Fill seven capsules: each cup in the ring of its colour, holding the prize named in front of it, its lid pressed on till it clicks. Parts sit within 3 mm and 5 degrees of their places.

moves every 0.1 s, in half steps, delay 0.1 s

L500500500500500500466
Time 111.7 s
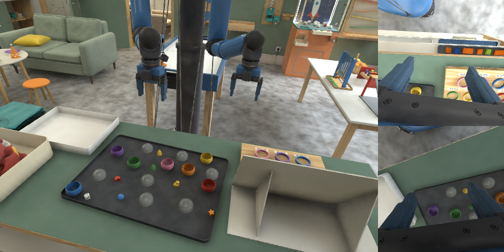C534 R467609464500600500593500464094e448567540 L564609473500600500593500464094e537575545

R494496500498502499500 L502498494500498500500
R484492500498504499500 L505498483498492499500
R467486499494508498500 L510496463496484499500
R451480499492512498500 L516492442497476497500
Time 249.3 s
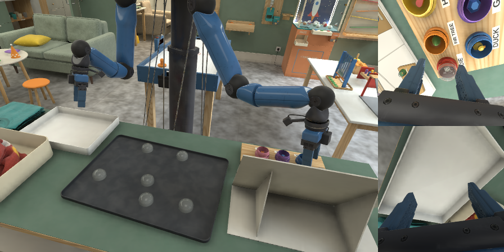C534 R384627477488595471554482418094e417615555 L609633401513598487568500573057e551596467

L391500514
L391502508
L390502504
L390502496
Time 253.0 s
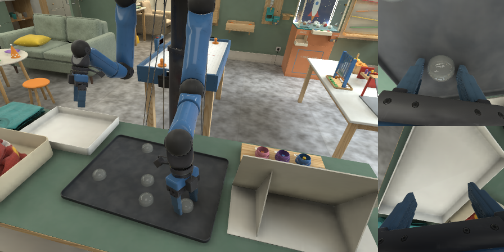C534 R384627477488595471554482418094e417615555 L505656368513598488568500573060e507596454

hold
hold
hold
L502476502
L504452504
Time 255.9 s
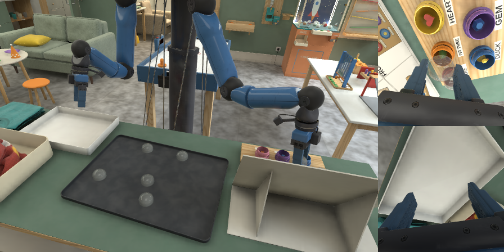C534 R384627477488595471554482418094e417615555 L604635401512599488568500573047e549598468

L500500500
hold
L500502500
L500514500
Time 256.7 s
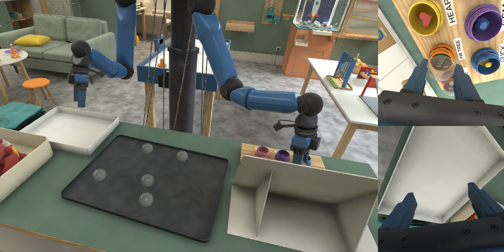C534 R384627477488595471554482418094e417615555 L605640401512599488568500573047e548598469

L500520502
L500520500
L500522500
L500522500
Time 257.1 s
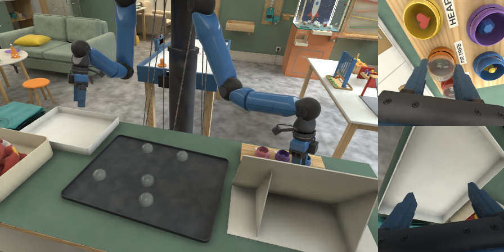C534 R384627477488595471554482418094e417615555 L605644401513598488568500573047e548598469

hold
hold
L500510502
L500500502502500500510
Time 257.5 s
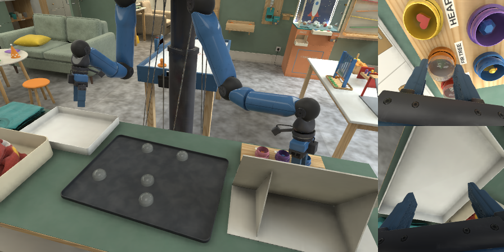C534 R383627477488595471554482418094e417615555 L605644401513598487568500573047e548598469

L500498502
hold
hold
hold
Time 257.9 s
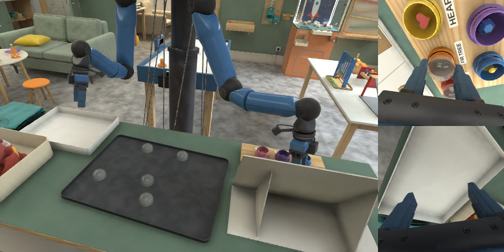C534 R384627477488595471554482418094e417615555 L605644401513598488568500573054e548599469

hold
hold
hold
L500480500
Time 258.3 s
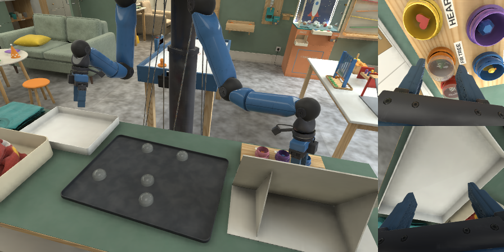C534 R384627477488595471554482418094e417615555 L605644401513598488568500573057e548599469

L496460502
L478456507500504500500
L455464514500508500503
L429474520500512500500
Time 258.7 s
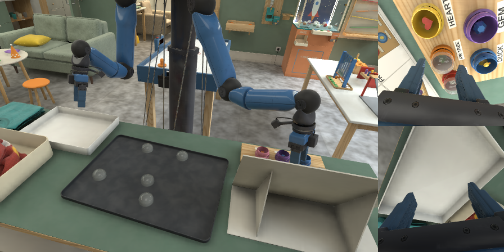C534 R384627477488595471554482418094e417615555 L601636402513598488570500572057e547599469

L409482523500516500500
L400490527500518500500
L398494526500518500500
L398498526498518500500
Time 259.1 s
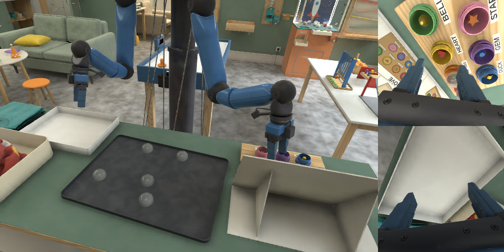C534 R384627477488595471554482418094e417615555 L582633407512598486578500563060e537606476

L400500527498520500500
L398500526498520500500
L398500526496520500500
L398502526496522500500
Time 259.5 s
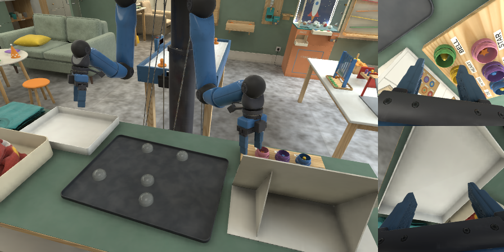C534 R384627477488595471554482418094e417615555 L559632412511598482586500551060e526612486

L398502526496522500500
L398502526496520500500
L398502526496520500500
L398504526498520502500
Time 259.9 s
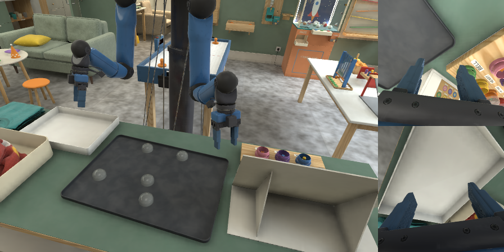C534 R384627477488595471554482418094e417615555 L537633418509597477593500537060e518615498

L400506527502520502500
L400512527504520502500
L402518525504518502500
L409530523504516502500
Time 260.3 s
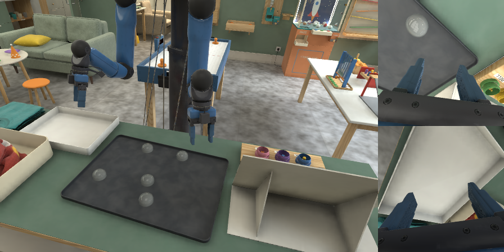C534 R384627477488595471554482418094e417615555 L515634424505597477597500522060e514616506

L421540520504516502500
L447542513506512502500
L474536507508506500500
L490522501506504500500
